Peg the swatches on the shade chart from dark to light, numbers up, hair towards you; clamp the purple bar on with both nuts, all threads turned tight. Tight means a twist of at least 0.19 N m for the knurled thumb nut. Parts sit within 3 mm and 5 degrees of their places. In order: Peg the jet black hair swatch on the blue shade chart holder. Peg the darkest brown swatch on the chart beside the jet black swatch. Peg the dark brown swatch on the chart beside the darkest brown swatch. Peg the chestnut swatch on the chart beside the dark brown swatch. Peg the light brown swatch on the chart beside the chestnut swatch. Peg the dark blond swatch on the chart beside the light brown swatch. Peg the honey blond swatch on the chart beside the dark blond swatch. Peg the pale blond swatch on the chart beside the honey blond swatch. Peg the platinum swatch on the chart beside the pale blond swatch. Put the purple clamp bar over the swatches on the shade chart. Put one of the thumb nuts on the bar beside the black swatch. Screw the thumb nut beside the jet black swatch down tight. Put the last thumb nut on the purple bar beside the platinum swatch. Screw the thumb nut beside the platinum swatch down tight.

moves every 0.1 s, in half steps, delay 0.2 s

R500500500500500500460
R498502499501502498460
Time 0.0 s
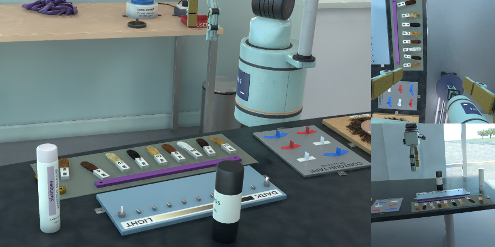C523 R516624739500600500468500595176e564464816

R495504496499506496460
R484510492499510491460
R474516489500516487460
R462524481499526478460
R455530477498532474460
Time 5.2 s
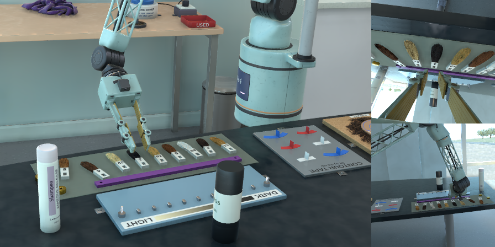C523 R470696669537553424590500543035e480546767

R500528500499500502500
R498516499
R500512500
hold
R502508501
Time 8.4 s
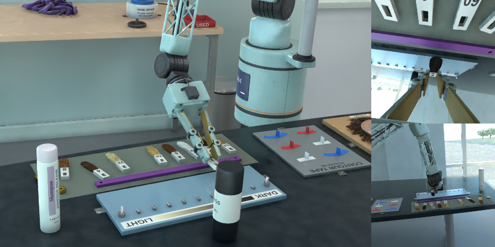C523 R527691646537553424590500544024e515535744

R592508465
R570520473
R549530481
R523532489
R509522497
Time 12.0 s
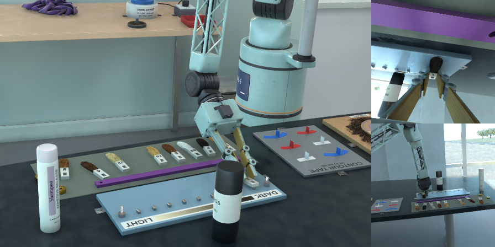C523 R550701637539553425589500546023e531542730

R504494493515500507500
R502494494514502509500
R502492494512502508500
R499496496509502505500
hold
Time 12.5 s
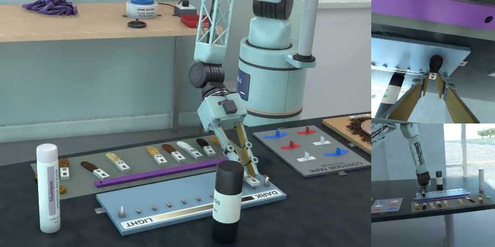C523 R551698636535562430589500545023e537535732

hold
hold
R501506503
R501512504
R499516502
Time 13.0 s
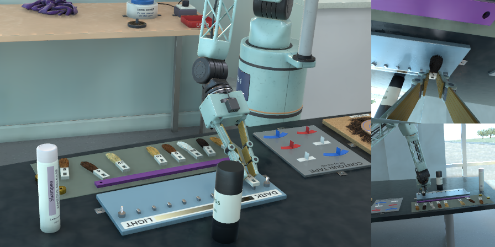C523 R551697635533565432590500544023e539532733

R497514501500500500505
hold
R500504500
hold
hold
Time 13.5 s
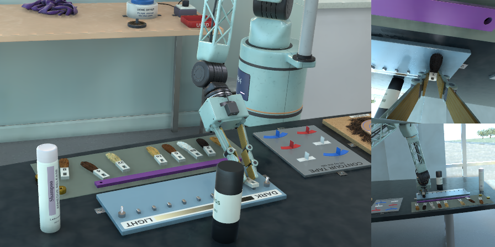C523 R551700636534565432590500544029e538535732

hold
R502500501502500501493
hold
R500500500
hold
hold
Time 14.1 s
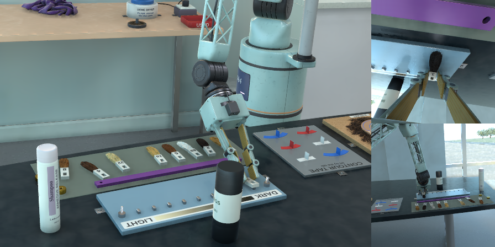C523 R551700636533566432590500544025e539534732

hold
hold
hold
R501500498500504500500
R503500497502506501500
R506500496505504504500
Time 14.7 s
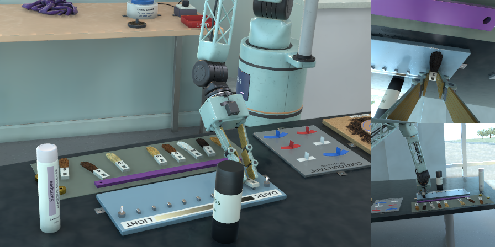C523 R551700636533566432590500544023e539534732

R503500497509500505500
R501500496513500506500
R501502498513500506500
R503502497513500506500
R501502498511500506505
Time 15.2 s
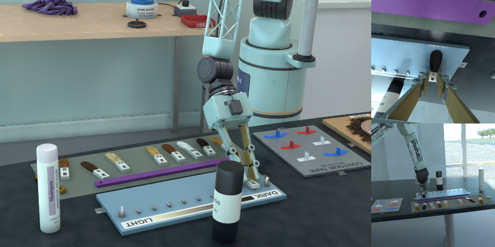C523 R552700635529572437591500542023e543532732

hold
hold
R500504500500500500500
hold
hold
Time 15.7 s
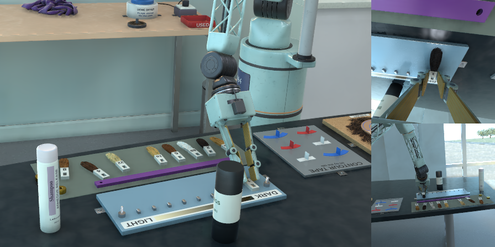C523 R552700635527576441591500542028e546529732

hold
R502492501
R501478503
R494458517498502499500
R483450539494502498505
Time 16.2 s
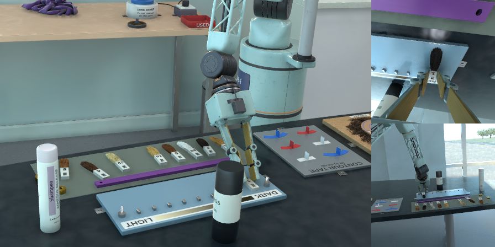C523 R552699635527577442591500542029e546529733

R471464566492504497500
R461488586491504495500
R459502598489504494500
R456504599489506494500
R456504599491506495500
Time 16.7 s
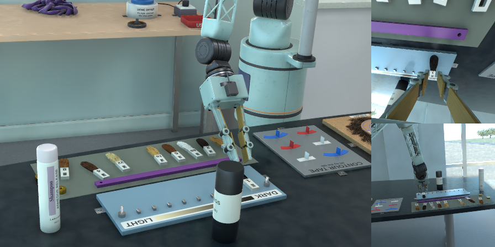C523 R545691650526572436592501539029e542520741

R456506599491504495500
R456504599489504494500
R457504597492504493500
R457506595492504493500
R459512590491504495500
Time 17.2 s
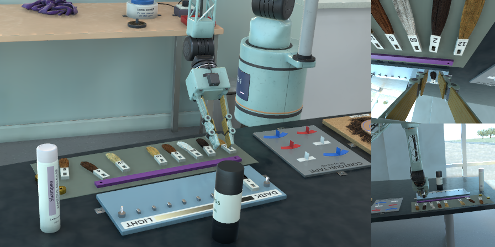C523 R534692676524564427594502533034e524520750

R468522571493504496500
R478528552495502496500
R488530530
R494524513
R499514502
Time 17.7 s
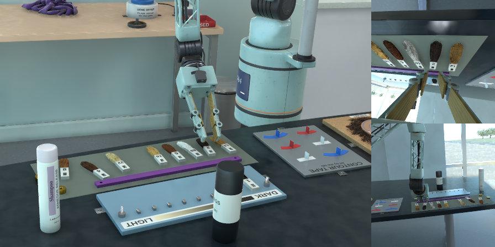C523 R526696695523559423596501529034e505527758

hold
hold
hold
R498510499500500500500
R496520499
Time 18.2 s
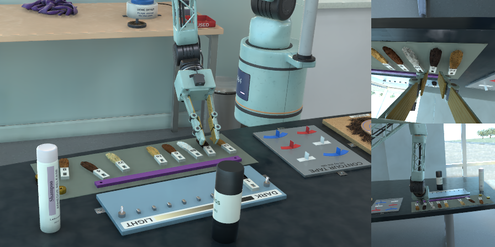C523 R525699696524559423596500530034e501531757

R496524499
R498518499
R500510500
R500504500
hold
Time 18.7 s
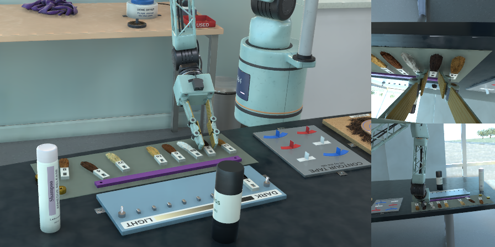C523 R524703696524559423595500530034e499535756

R500500500500500500488
R500500500
hold
hold
hold
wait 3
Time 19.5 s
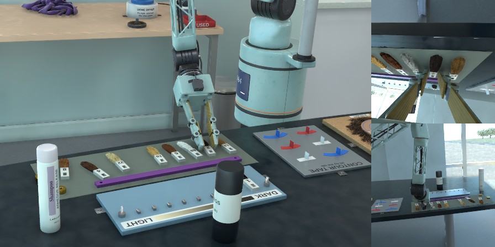C523 R524703696524559423595500530029e499536755

hold
hold
R500488500
R501472498
R504448489
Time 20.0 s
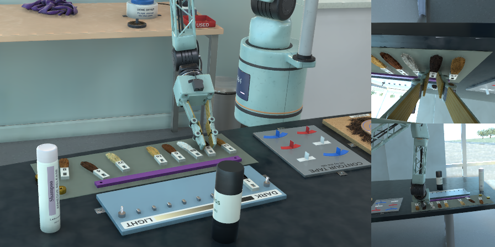C523 R524703696524559423595500530023e499536755

R508436471500498500500
R517450438500494500500
R522476408500492500500
R526494393500492500500
R527496395500494500500
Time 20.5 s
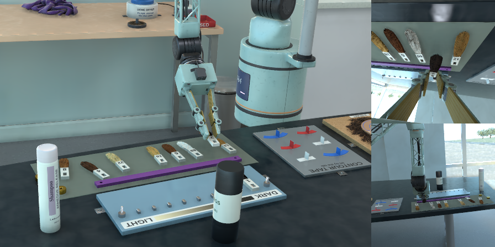C523 R527691686526559423595500532023e508524758

R527498395499494502500
R527500393497494501500
R527498395497494501500
R527500395497494501500
R527502395497494501500
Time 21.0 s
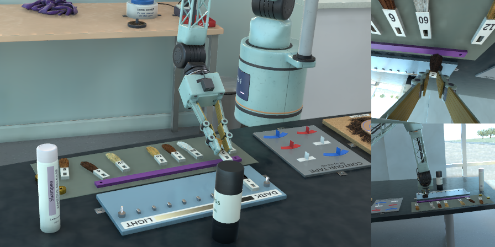C523 R534690658532559426592500539023e521525747

R524506403497496501500
R520520422498498499500
R512532445497498501500
R506532470
R503524491
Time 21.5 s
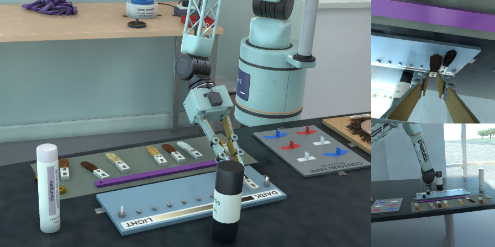C523 R540693634536560428589499545023e530533737

R499512502
R497506501
hold
hold
R500508500
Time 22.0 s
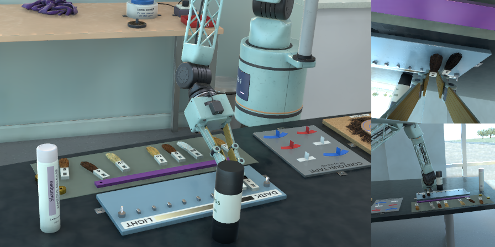C523 R541697631536559428589501545023e530538733

R500514500
R500518500
R500514500501502498505
R500508500
R500502500500500500500
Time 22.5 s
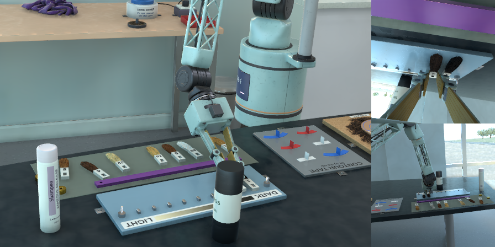C523 R541700631536559427589500545023e530540732

hold
hold
hold
R500488500
R496474501
R480458504500498500500
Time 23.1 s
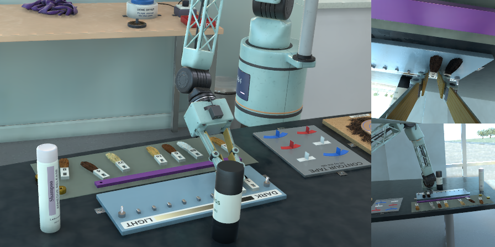C523 R541701631536559427590500544029e529541732

R458452507500498500505
R429468512498496499500
R405488512499494497500
R392504514497494497500
R391502516497494497500
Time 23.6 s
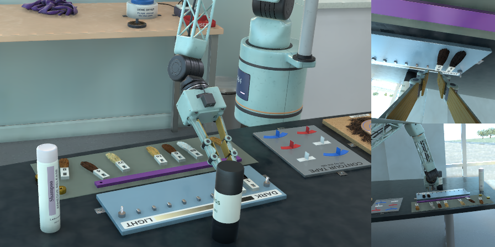C523 R532691633536558427589501545034e525535738

R393500517496494499500
R394504515498494499500
R394502515496496499500
R394502515496496499500
R394502515496496499500
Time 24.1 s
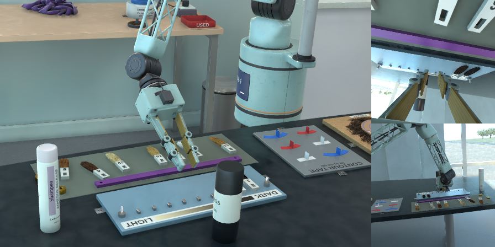C523 R504692637542557429586500551034e505543745

R396500516498496499500
R396502516496496499500
R394502515
R392504514496498499500
R396500516496496499500
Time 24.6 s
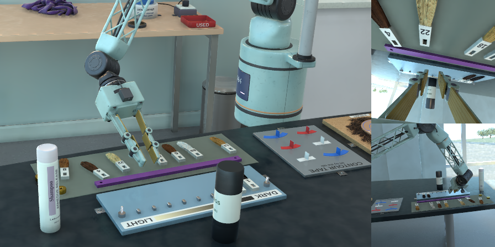C523 R476692641547555431583499556034e488554753

R398504514496496501500
R405510512496498501500
R423520508496500499500
R444528504
R470528502496502501500
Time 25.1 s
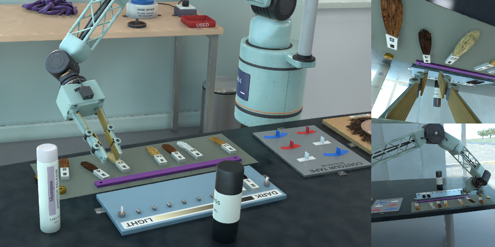C523 R448693645552553433580499560034e473571760

R489522501
hold
R501504498
R500500500
hold
